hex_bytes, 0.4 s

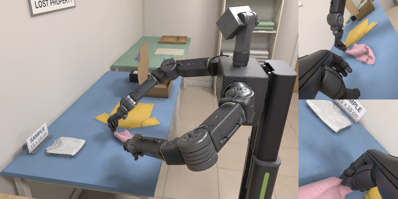R -212 783 1259, 0 100 0, -98 0 18, 0, tips 11 36 105, 19 42 105, 3 42 106, -11 38 102, -23 40 92. L -73 704 933, -8 97 25, 29 26 -92, 35, tips 12 -16 104, 18 -63 105, 3 -64 106, -11 -63 102, -23 -65 92. Base. Camera 821, 0 42 91, 100 1 0

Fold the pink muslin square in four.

7F882C83C80A7FE7FFFFF800800800800800800800800800800800800800800800800800800800800800905800800800800800800800800800800800800800800800800800800
